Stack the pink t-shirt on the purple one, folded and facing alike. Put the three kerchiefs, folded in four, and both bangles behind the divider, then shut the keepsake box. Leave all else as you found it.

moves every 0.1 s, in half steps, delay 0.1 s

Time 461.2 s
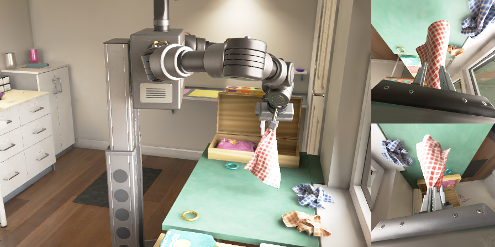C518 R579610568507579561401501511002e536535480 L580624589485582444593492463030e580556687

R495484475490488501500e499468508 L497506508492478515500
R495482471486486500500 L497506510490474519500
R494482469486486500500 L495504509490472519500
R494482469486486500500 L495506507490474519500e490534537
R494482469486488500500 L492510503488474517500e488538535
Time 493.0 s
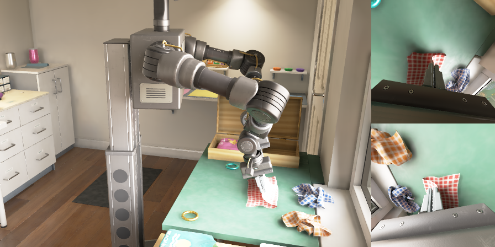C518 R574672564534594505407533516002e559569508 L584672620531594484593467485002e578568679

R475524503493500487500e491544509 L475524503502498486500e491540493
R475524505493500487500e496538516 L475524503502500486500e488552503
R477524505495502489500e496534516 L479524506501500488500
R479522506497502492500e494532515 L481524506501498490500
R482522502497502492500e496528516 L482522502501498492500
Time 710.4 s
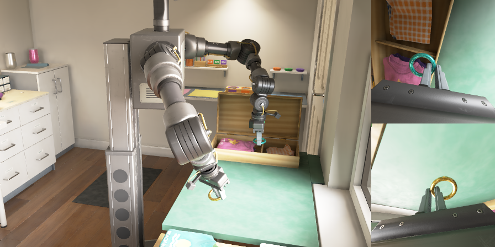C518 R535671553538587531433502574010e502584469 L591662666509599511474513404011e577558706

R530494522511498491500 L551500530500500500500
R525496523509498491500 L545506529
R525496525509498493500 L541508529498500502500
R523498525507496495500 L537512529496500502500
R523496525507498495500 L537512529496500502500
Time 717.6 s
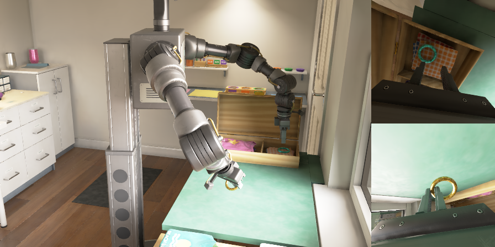C518 R552668571546574549429498570010e511592476 L622663683507599509487509401047e576562706

R527492541502500496500 L482440496505480495500
R529490546 L483436494505478495500
R529490544502500496500e539514531 L482436496505476495500
R531490546502500496500 L483434494507476495500
R531492546502498496500 L480436496507478495500e500450500
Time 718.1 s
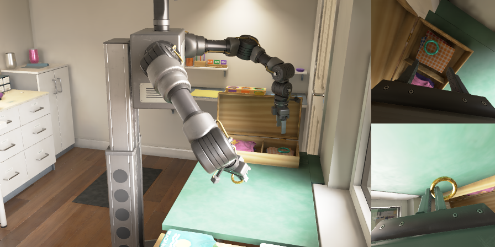C518 R560666583548572550429499570010e521597484 L618646681510598515508514401070e576550712

R531490548 L482438500505476495500e500440496
R532490550502500496500 L481442504503474494500e498440498
R534490554 L479446508500472496500e493442505
R533492558502500498500 L476452513500470496500e491448507
R535486559502498498500 L480450516501468494500e489444507
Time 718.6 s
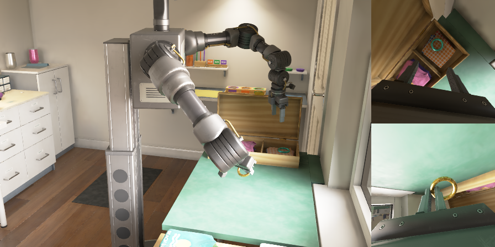C518 R568664596550570552428500570010e531601495 L613632682511597520532515406070e575536713

R533490558 L480452516501468494500e489454511
R533490558502500498500 L478452516501470494500e487454511
R535490559502500496500 L480452516501470494500e487454507
R535490559 L480452516501470494500e485454508
R535490559502498498500 L478452514498468496500e483452508
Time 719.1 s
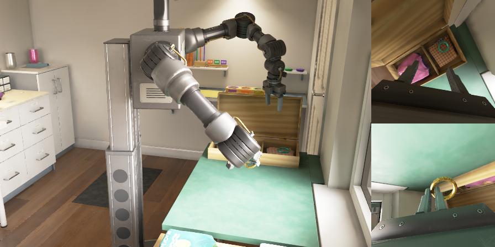C518 R576662610551568553428500569010e539602505 L608621686511597523554513417070e572526715

R533490560502498498500 L478452514498468496500e481450508
R533490560 L480454516501470494500e481454508
R533490558502500498500 L480456518501470494500e481458508
R533492558 L480458518501472494500e479458508
R533496558 L483466522498474496500e478466514
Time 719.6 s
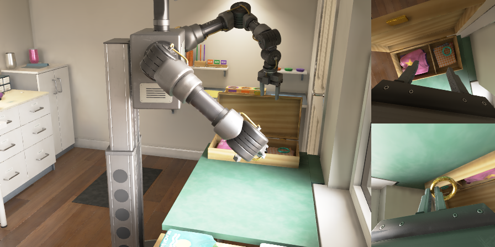C518 R585660625551566555427500568010e548603519 L603609690510596525575509435070e567514717

R535498559500500498500 L485474526498478498500
R535502559 L488482533496480498500
R533506558 L490488533496484498500
R533506558e517498562 L492490535496484498500
R533504558e517494564 L492492535496484500500
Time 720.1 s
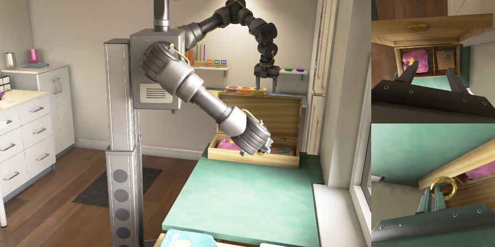C518 R594660640552566555427500568010e553604534 L600604697508597524586505449070e562509723

R533504558e514496566 L492490535496484500500
R533506558e510498566 L492490535496484498500
R533506558e508496567 L492490535496484498500
R533504558 L490492535496484498500
R533504558 L490492533496484498500
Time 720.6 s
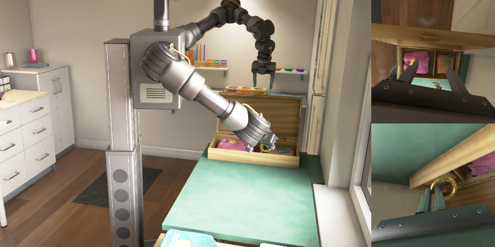C518 R604662656552566555427500568010e556603555 L597601707506597521593502463070e556509734

R534506554 L492490533498486498500
R531504548 L493490529498486498500
R523504541 L493494523498488500500
R515502526 L494496515498492500500
R506500515 L497498508
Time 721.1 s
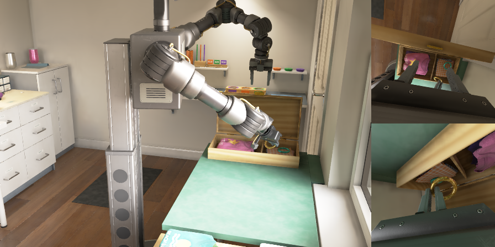C518 R610663668552566555427500568010e556602568 L596599714505598520596500473070e552510739

R504500502 L500498502
hold
R500500498
hold
hold
R500500500
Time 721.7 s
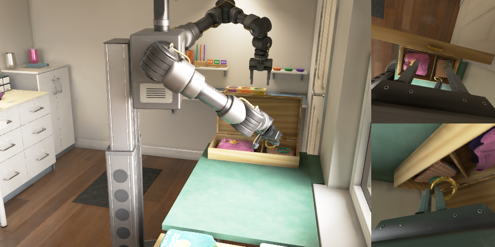C518 R611663669552566555427500568010e555601570 L596599715505598520597500474070e551510740

R502504502
R505510507
R509514511500500502500
R512520516498500502500
R514522520498500502500
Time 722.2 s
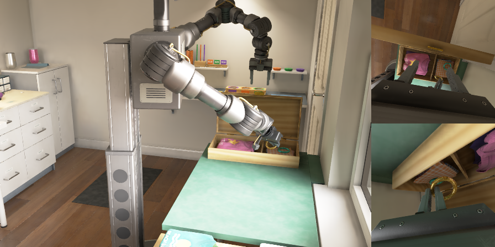C518 R612665670551566555427500568010e555602573 L596599715505598520597500474070e551510740

R512524518498500502500
R512524516498500502500
R509522513498500502500
R505520509
R504518504
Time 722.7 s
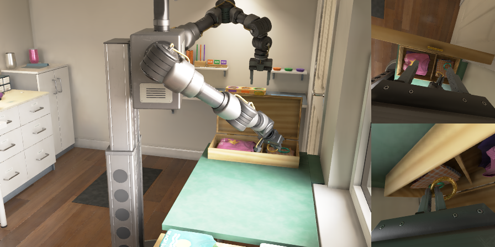C518 R615671674550568554427500568010e552601584 L596599715505598520597500474070e551510740

R502514502
R500510502
R500508500
Re503490506
hold
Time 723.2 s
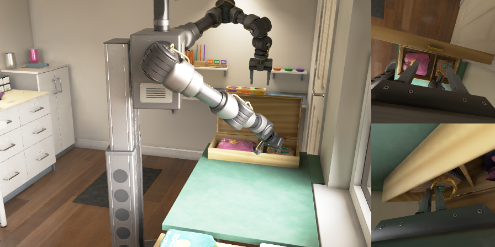C518 R616675675550568554427500568010e549601589 L596599715505598520597500474070e551510740

Re510484503
hold
R500500500
hold
hold
hold
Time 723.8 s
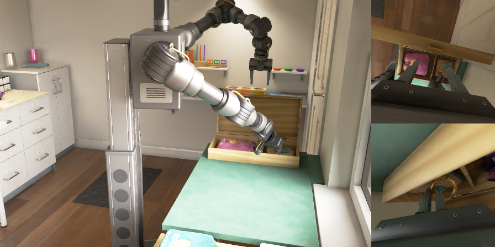C518 R616675675550568554427500568010e550599590 L596599715505598520597500474070e551510740

R500500500500500500512
hold
hold
hold
hold
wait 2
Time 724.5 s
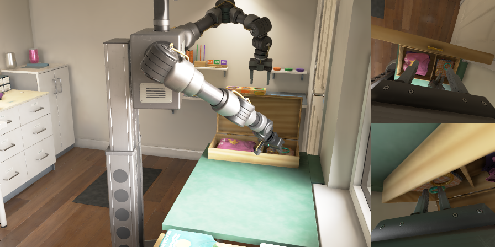C518 R616675675550568554427500568022e550599590 L596599715505598520597500474070e551510740

hold
R498498498
R498494498
R496492496
R495488495
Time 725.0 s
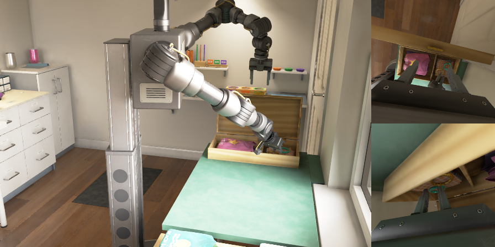C518 R615674675550568554427500568022e551599589 L596599715505598520597500474070e551510740

R495486491
R493480491
R489478487
R484474482502500500500
R482470478502500498500
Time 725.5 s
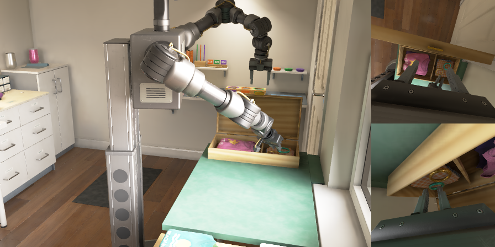C518 R613670672550568553427500568022e554598582 L596599715505598520597500474070e551510740

R481466476
R481468476502500498500
R482472478502500498500
R486480482502500498500
R491486489
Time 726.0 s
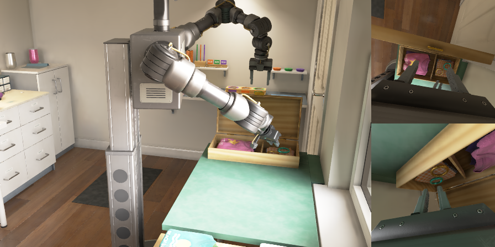C518 R608662666552566555427500569022e559598567 L596599715505598520597500474070e551510740

hold
hold
R500500500
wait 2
R498498496 L500500500
R495498491 L500500502498500500500
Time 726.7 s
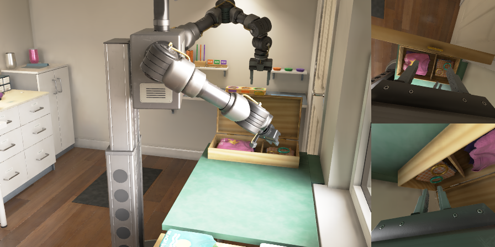C518 R608661665552566555427500569022e559598566 L596599715505598520597500474070e551510740

R487498476 L500502504
R479498459 L501504506496500502500
R470496444 L501506508494500501500
R467496436 L503506510492500503500
R464496431500502500500e497502425 L503506510492500503500
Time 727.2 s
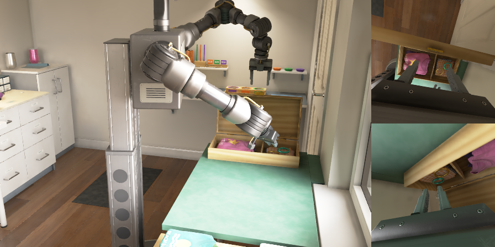C518 R603660656552566555427500569022e559599553 L596600716505599516597500474070e550511743

R462496433e495498427 L503506512492500503500
R462496433e493498427 L503508512492500501500
R464496433e488500428 L501508512492500501500
R464496431e486498428 L501508510492500501500
R464494431500502502500 L503506510492500503500
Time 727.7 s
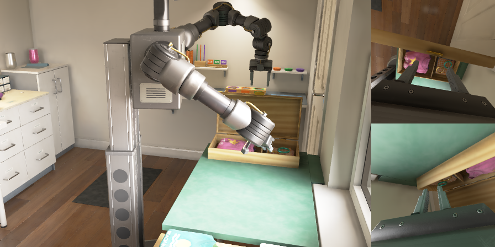C518 R595659641552566554428500569022e557599538 L596602719503599510597500474070e548514746

R464496429 L503506512492500503500
R464496431 L503506512492500501500
R464496431e476492433 L503506512490500501500
R462496433498502500500 L503506510492500503500
R464496431 L503508510492500503500
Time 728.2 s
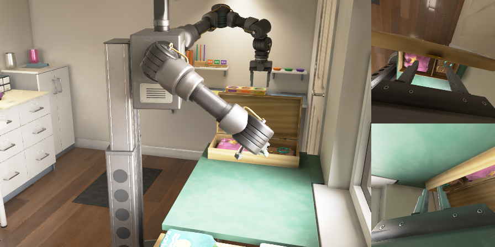C518 R584658621552566554429500570022e550598516 L597604722501600501597500474070e545517750

R464500431 L501508508492500501500
R466500434500502500500 L501508508494500501500
R465502436e459494439 L501508506494500501500
R465506436500502500500e455494440 L502510504494500501500
R467506436500502500500e450496442 L500510502494500501500
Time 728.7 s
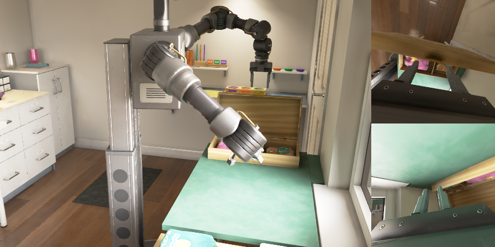C518 R576658606553567552430500571022e542597503 L598606724499600495596500474070e545519751

R465508436500504500500e446498443 L500510502496500502500
R467508436 L500510502496500502500
R467508436 L500510502496500502500
R467508436500502500500 L500512502494500501500
R465506436500504500500 L502510502
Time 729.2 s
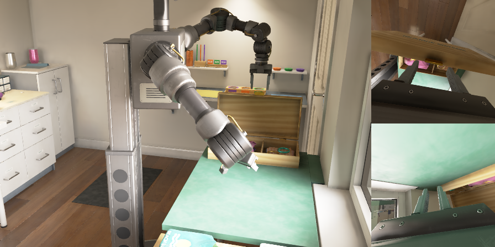C518 R567660588554567551431500573022e526595486 L598609725497599490596500474070e544522753

R467506438 L502510502496500502500
R470506444 L500508502496500502500
R476506451500502500500 L500510502
R480504461 L500510502498500500500
R484504468500502500500e478484481 L500510500e499516506
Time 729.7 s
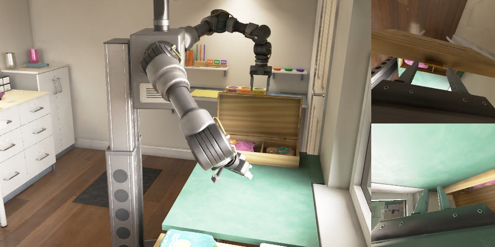C518 R560661574555567550433500574022e515592478 L598611725496599487596500474070e545523753

R487502472 L500510500
R489502475 L500510500
R487504474500502500500 L500508500
R487504474 L500506498
R489502477 L500506498
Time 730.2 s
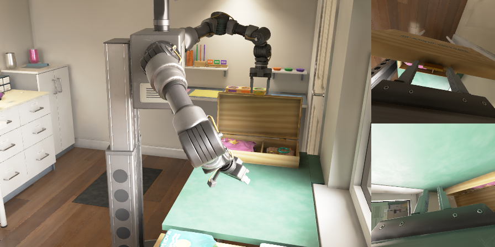C518 R556662567556567549434500575022e509589474 L598614725497599486596500474070e545526754

R490502481 L500506500
R493502487 L500506500
R497500494
hold
hold
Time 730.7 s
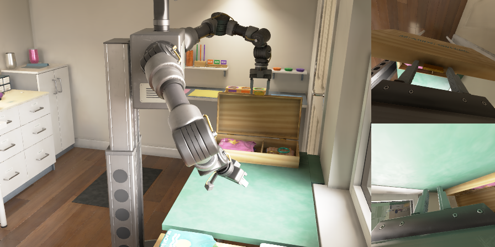C518 R554662563556567549434500575022e506587472 L598615725497599486596500474070e545527754

hold
L498500500500500500460
L500500500500500500460
L500500500500500500460
L500500500500500500460
L498500500500500500490
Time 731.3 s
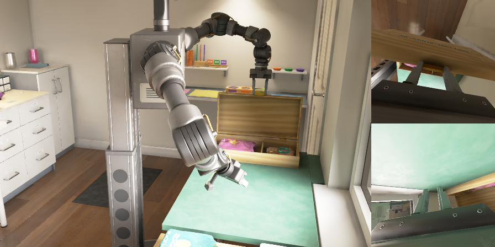C518 R554662563556567549434500575022e506587472 L598615725497599486596500474050e545527754

L498500500500500500490
L498500500500500500490
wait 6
L496500496
L495498487502500500500
L493498477504500498500
L490498469506500499500
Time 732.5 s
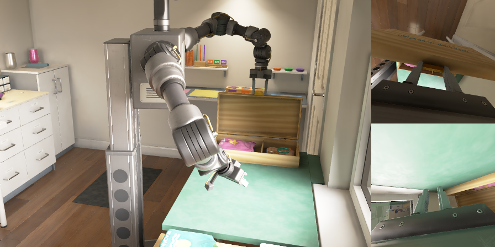C518 R554662563556567549434500575022e506587472 L598615724497599488596500474050e545526754

L488498464506500499500
L488500462506500499500
L488500462506500499500
L488502462506500499500
L488502464506500499500
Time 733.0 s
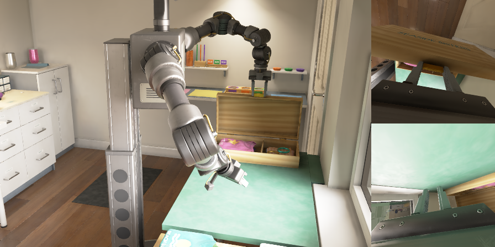C518 R554662563556567549434500575022e506587472 L595615714499600496597500474050e549525750

L488504462506500499500
L488504462508500499500
L488506464508500499500
L488506464506500499500e521492472
L488508464506500499500
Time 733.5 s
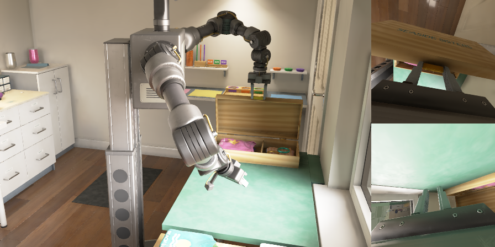C518 R554662563556567549434500575022e506587472 L593616706501600502597500474050e553524746

L488510462506500499500
L488510464506500499500
L488512464506500499500
L490512467508500499500
L490512467508500499500
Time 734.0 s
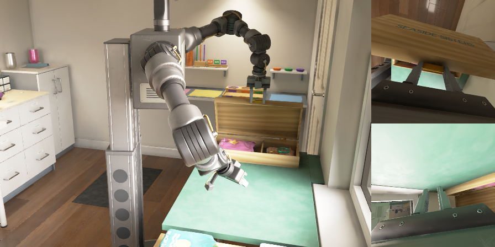C518 R554662563556567549434500575022e506587472 L591620697503600509597500474050e559524738

L491512471506500499500
L491510475504500498500
L494506483
L495502489500500500500
hold
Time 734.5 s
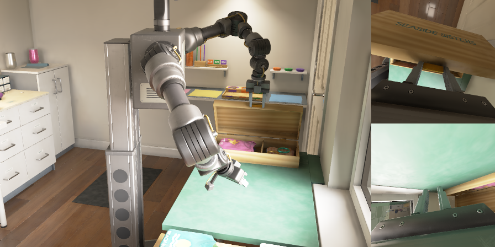C518 R554662563556567549434500575022e506587472 L589623691504599514597500474050e565525730

hold
hold
L498498498
L496500496500500500500
L495506489502500500500
L494510483504500498500
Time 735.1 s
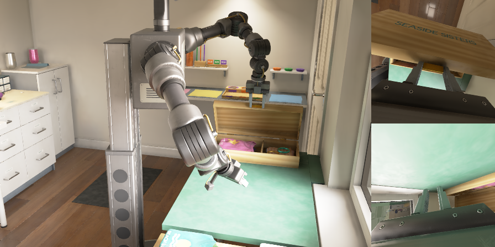C518 R554662563556567549434500575022e506587472 L589623690504599515597500474050e566525728

L493516477506500499500
L493520475506500499500
L491522473506500499500e521508456
L493524475506500499500
L493526475506500499500
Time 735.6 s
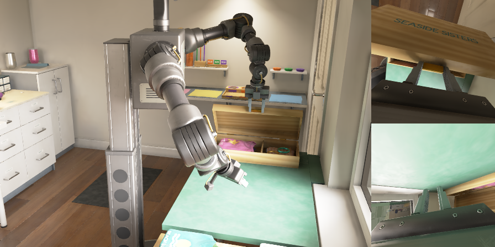C518 R554662563556567549434500575022e506587472 L587628684506598521597500474050e570527720

L493526475506500499500
L493528475506500499500
L493528477508500499500
L492528479508500499500
L494530479506500499500
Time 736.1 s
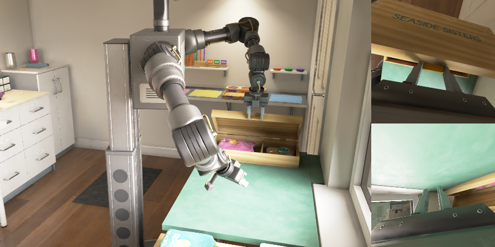C518 R554662562556567549434500575022e506587472 L585635677508595529597500474050e576533705

L494532479506500499500
L494532481506500499500e511512445
L494532481506500499500e509504441
L494532483508500499500e507510440
L496534483508500499500
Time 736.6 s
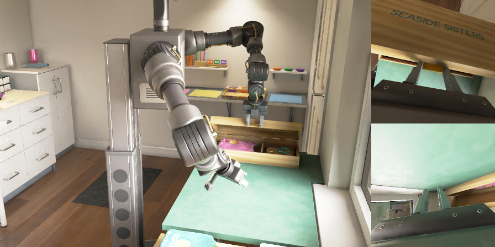C518 R554662562556567549434500575022e506587472 L584643671510593535597499474050e579537691

L496534485506500499500
L495532487506500499500
L497532490506500499500
L497530490506500499500
L497526494
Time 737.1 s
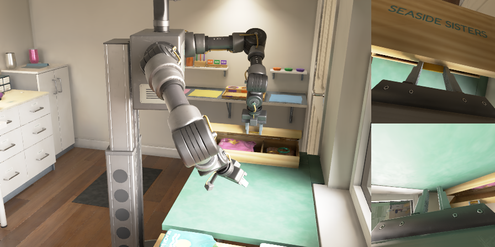C518 R554662562556567549434500575022e506587471 L583650668511590541597500474050e580543682

L498518496502500500500
L500510500
hold
hold
L500502502
L500504502500500500500
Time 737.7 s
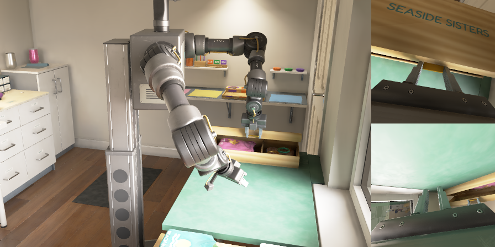C518 R554662563556567549434500575022e506587471 L582653667512590543597500474050e580547678

L500510500502500500500
L498514498
L498520496504500498500
L498524496504500498500
L499526494504500498500
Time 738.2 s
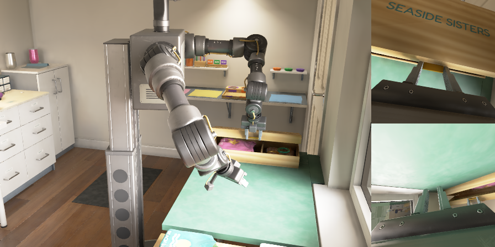C518 R554662563556567549434500575022e506587471 L582656666512588545597500474050e579550674

L498526496504500498500
L498526496504500498500
L498524496504500498500
L498522498
L498520498502500500500
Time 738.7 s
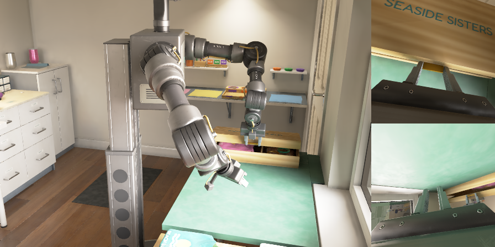C518 R554662563556567549434500575022e506587471 L582662664514586550597500474050e578558668

L498516498502500500500
L498516498502500500500
L500514498502500500500
L500514498502500500500
L500512498
